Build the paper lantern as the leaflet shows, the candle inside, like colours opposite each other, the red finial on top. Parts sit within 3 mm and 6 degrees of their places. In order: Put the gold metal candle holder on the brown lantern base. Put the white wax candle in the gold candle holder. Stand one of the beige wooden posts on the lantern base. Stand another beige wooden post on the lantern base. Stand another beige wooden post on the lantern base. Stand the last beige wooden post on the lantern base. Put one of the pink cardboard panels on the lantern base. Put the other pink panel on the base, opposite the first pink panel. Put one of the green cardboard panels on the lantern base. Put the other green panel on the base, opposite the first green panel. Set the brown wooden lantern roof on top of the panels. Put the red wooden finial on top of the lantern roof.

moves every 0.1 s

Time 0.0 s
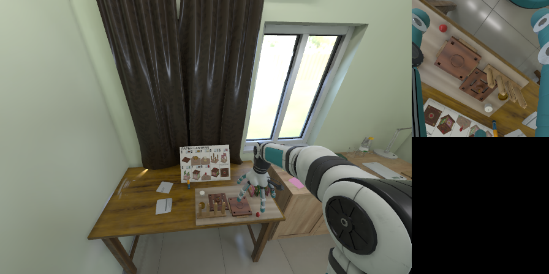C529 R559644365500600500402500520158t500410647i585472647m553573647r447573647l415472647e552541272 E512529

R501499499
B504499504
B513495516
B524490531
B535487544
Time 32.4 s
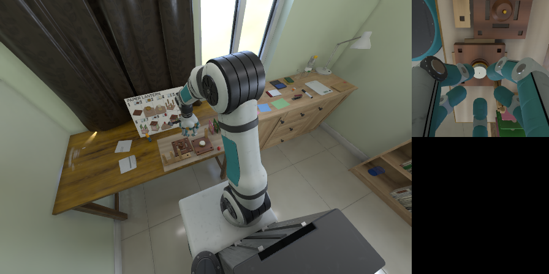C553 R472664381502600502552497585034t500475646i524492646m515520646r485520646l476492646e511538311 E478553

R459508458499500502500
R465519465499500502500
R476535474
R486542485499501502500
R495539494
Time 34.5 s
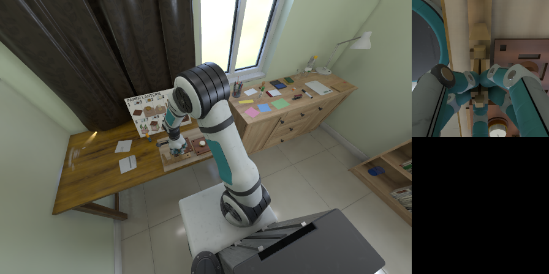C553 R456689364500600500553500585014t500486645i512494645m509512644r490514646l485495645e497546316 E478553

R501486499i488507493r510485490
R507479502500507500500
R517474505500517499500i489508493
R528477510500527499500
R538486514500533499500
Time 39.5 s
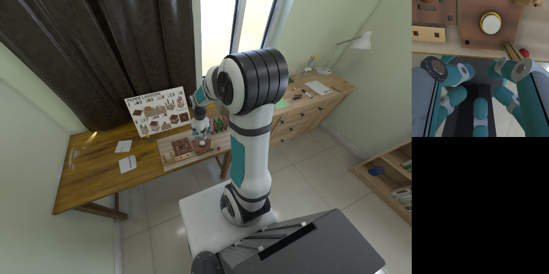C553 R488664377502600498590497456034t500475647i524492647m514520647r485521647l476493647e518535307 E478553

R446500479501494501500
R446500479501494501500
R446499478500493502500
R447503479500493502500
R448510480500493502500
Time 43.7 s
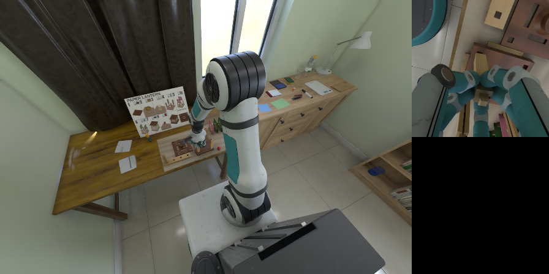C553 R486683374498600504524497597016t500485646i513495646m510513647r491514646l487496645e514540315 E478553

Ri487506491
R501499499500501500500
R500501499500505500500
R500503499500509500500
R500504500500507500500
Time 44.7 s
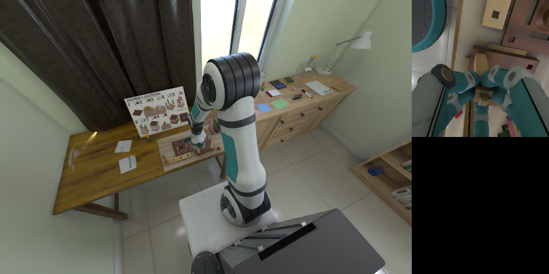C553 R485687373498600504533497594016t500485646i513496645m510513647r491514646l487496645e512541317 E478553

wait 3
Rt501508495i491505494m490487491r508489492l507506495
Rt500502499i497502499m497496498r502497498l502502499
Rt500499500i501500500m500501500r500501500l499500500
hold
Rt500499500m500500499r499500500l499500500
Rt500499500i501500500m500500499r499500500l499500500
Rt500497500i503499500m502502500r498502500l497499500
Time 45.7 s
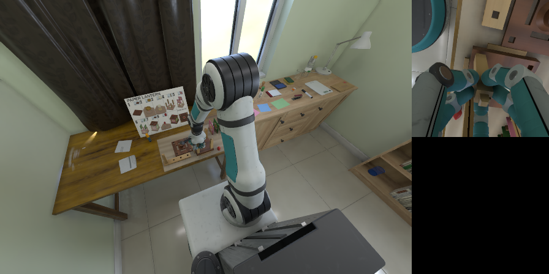C553 R485687373498600504533497594021t500483646i515495646m512515647r490516647l485495646e512541318 E478553

Rt500492500i508497500m504506500r495506500l491497500
Ri508497500
Ri506498501r497503500
Rm500501500l497499501
hold
R501496499
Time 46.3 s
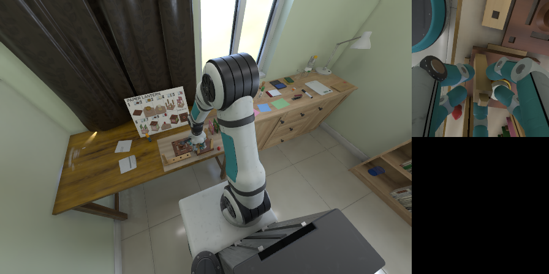C553 R485687373498600504533497594034t500475646i523492647m515520647r486520647l476492646e512542318 E478553

R501485499
R499473499500499500500
R492461496
R481459492499499500500
R462474486499498500500
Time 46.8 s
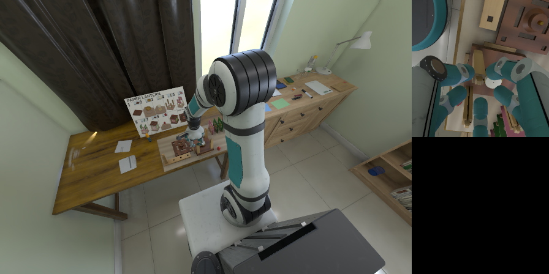C553 R481672372498600504531497595034t500475646i524492647m515520647r485520647l476492647e515536307 E478553

R446491482498497499500t500500501
R439499479498497499500
R438500479499498500500
R439500478499498500500
R442503479498497500500
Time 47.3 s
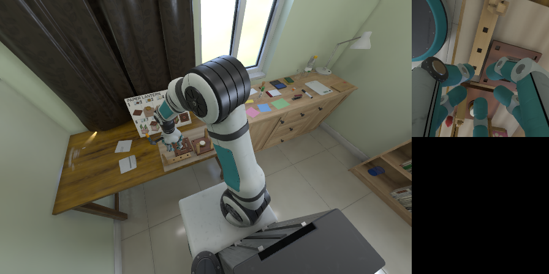C553 R449670361500600502527498596034t500475647i524492647m515520647r486520647l476492647e502539306 E478553

R451513482
R463524487499498501500
R481532493
R495533498
R501527500
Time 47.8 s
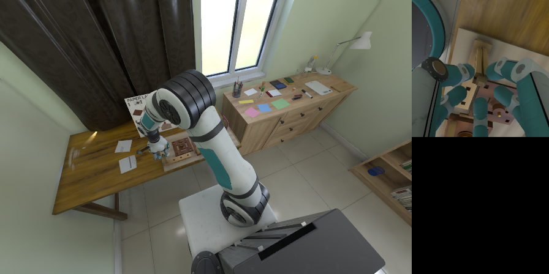C553 R433683355501600500524500597034t500475647i524492647m515520647r486520647l476492647e489548311 E478553

R502519500
R501509499
hold
R501499500
hold
hold
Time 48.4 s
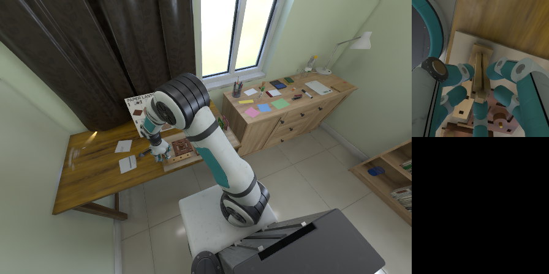C553 R433689355500600500524500597034t500475647i524492647m515520647r486520647l476492647e486550313 E478553

Rt500501500m499499500
Rt500505500i496501500m497496500r502497500l504501500
Rt500508500i493503500m495494500r504494500l507502500
Rt500506500i490504500m497495500r506492500l510503500
Rt500506500i494502500m496495500r503496500l505502500
Rt500505500i494502500m497495500r503495500l505502500
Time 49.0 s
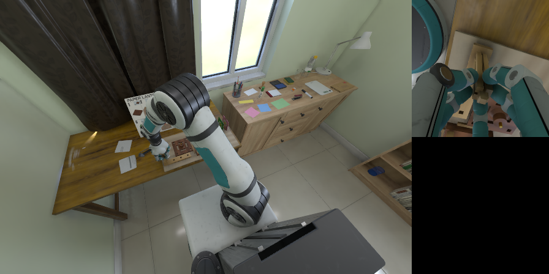C553 R433689355500600500524500597019t500483647i516495647m511515647r490514647l484495647e486550313 E478553

Rt500504498i495501497m497496497r502497497l504502497
Rt500507495i489504493m493490492r507491493l511504493
Rt500512492i483505488m489485488r510486489l517506489
R501493499
R502485499500499500500i484505490m489484489r510487491
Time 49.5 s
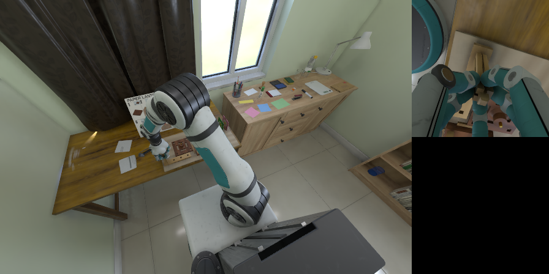C553 R433688355500600500524500597015t500486646i514495646m509514646r491512645l487494645e487550312 E478553

R508479505500491500500l513508492
R518477515500480500500i484506490r511487491
R527480525500471501500
R534487531501466501500
R537493534501464500500
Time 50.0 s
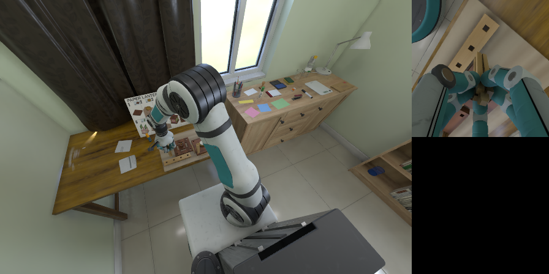C553 R441678363499600500491500600015t500486646i514496646m510514646r491512646l487494645e496545313 E478553

R538496535501463500500r511487490l512509491
R538498535501463500500
R538499535501464501500
R538500535500464501500
R539501535500464501500m490484489r511487490l511510492
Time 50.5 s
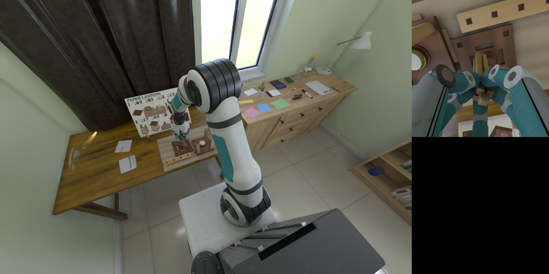C553 R463677384497600500426498567015t500486645i514496646m510514646r491512646l487495645e504546321 E478553

R536502532501466500500
R531505528501469500500
R521508520501477500500
R511513509500488500500
R504510502500495500500
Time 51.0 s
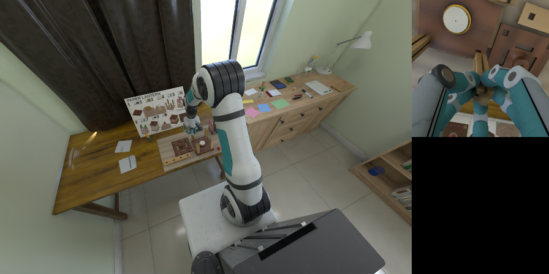C553 R476682397496600498403497525015t500486645i514496646m510514646r491513646l487495645e508550329 E478553

hold
hold
R501499499i484507490m489483488r511487490
R501501500
R502502500501499501500l510510493
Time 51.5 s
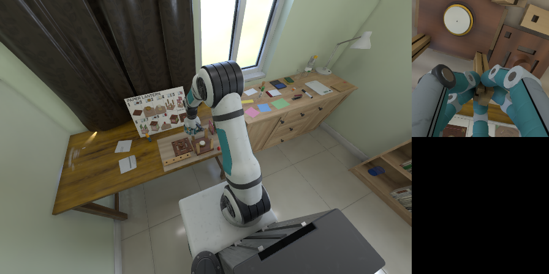C553 R476683397496600498403497524015t500486645i514496646m510514646r491513646l487495645e508551330 E478553

R502503500
R502504500500499501500
R501505500
R501505499
R501505499
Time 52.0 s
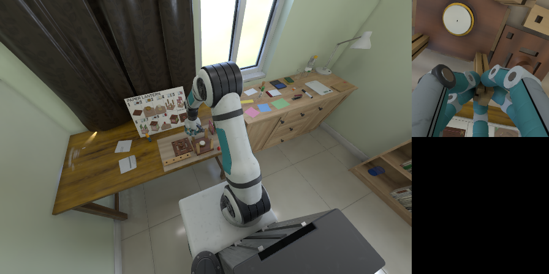C553 R476686397495600499403496522015t500486645i514496646m510514646r491513646l487495645e508552331 E478553

R501504499
R501502500
hold
R501500499t500509495r512486489l510511493
hold
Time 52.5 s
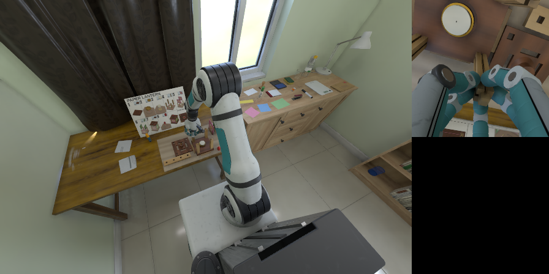C553 R476687397495600499403495522015t500486645i514496646m510514646r491513646l487495645e508552332 E478553

Ri485507490r511487490l510508493
Rt500504498i492503496m495492495r506493496l505505497
Rt500499500i499500500m499500500r500499500l500500499
Ri501500500m500501500r500501500l499500500
Rr499501500
Rt500499499i501500499m500500499l499500500
Rt500498500m501501500r499501500l498500500
Rt500494500i505498499m503504499r497504499l494499500
Rt500493501i508497500m504505500r496506500l492498501
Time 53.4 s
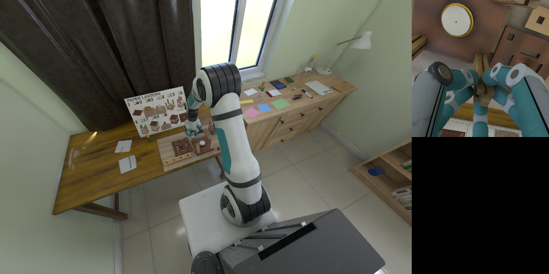C553 R476687397495600499403496522022t500482646i517495646m512517647r489515646l484494645e508552332 E478553

Ri506498501m503503500r497505500
Rm501501500r498502501l496499501
R501494500
R501485500t500499500
R502475500
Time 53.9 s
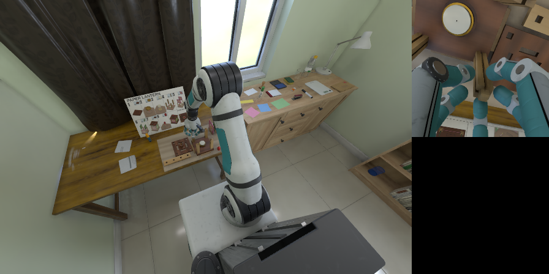C553 R476685397495600499403496522032t500477646i523493647m514520646r486519647l478493646e508551331 E478553

R503467500
R505469502
R508478505
R507489505
R504495502
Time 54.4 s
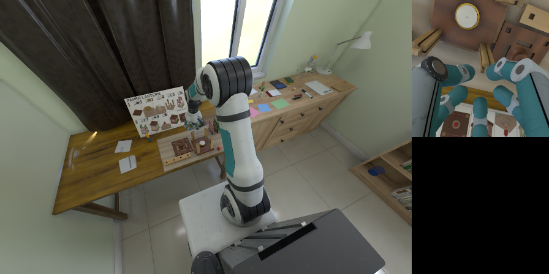C553 R479672399495600499403495522032t500476646i523493647m514519646r486519647l478493646e512546326 E478553

hold
hold
hold
Rt500496502i506498502m502503502r497504502l493498503
Rt500479506i528491506m512517506r487517506l477493507
Rt500460506i563479499m525534505r474536505l442481502
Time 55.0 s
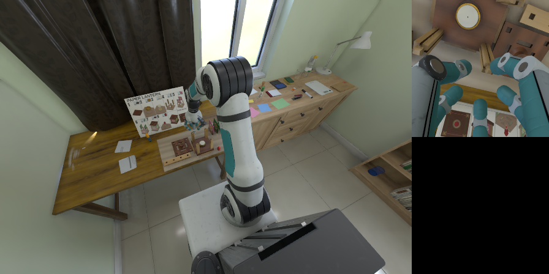C553 R479672399495600499403496522054t500464651i537488651m520528650r480528651l465489651e512546325 E478553

Rt500447500i578474484m531544500r469542500l427476489
Rt500456495i559481481m528539495r472539494l433478477
Rt500472494i531490484m518525494l459487478
Rt500486496i513496491
Ri508497493l492497493
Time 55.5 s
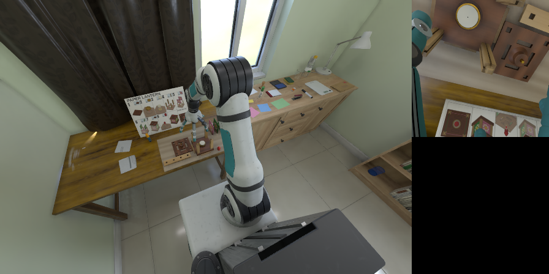C553 R479672399495600499403496522158t500411647i608465634m552572647r448572647l390464632e512546326 E478553

Rt500497499i507498494l496499496
R503499501500499500500t500511500i504499496m499498500r502497500
R507499505500497500500t500514500m497495500r504494500
R510499507500495500500m495492500r506492500l498499498
R512499508500494500500t500508500m494492500r506492500
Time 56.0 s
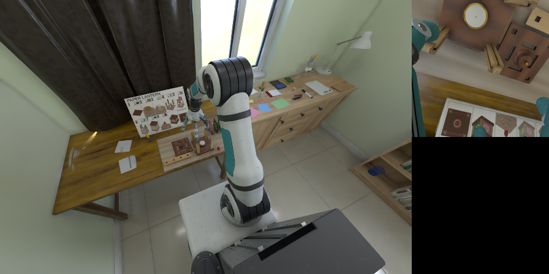C553 R482672402495600498402496517144t500423647i612464629m548566647r452565647l390464632e513547327 E478553

R512499508501494500500t500506500m494492499r506491500
R511499508501494500500t500505500m494492499r507491500
R511499509500494500500t500504500m494492500r507491500
R511500509500494500500t500504500m494492500r507491500
R511500508500494500500t500506500m493491500r507491500
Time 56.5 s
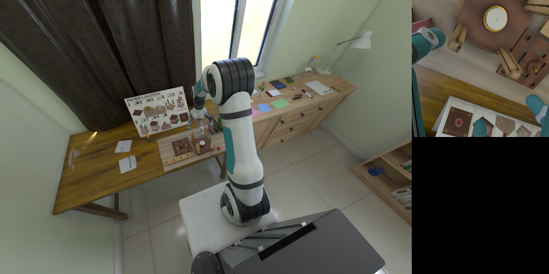C553 R487672407496600498400496505118t500431647i613463629m539554647r462552647l389464631e514548329 E478553

R511499508501494500500t500507500m493491500r507490500
R512499508501495500500t500508500m493491500r507490500
R511499508500495500500t500508500m493491500r507490500
R511499508500494500500t500508500m493490500r507490500
R511499508500494500500t500508500m493490500r507490500
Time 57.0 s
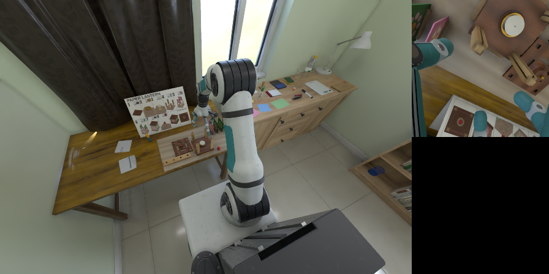C553 R493672411496600498400496494087t500443647i613463629m529540647r472538647l389464631e517550332 E478553

R511499508501494500500t500508500m493490500r507490500
R511499509501494500500t500509500m493490500r507490500
R511499509500494500500t500510500m493490500r507490500
R511499508500494500500t500511500m493490500r507490500
R511499508501494500500t500511500m493490500r507490500
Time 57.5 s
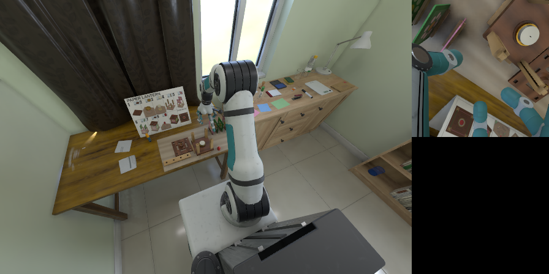C553 R498672416496600498402496483054t500457647i613463629m519526647r482524647l389464631e519552335 E478553

R511499508501495500500t500512500m493490500r507490500
R511499508500495499500t500511500m493490500r507490500
R511499508500494499500t500512499m493490499r504495499
R511501508501494500500t500511499m496495499r504495499
R511502508501494500500t500511500m497496500
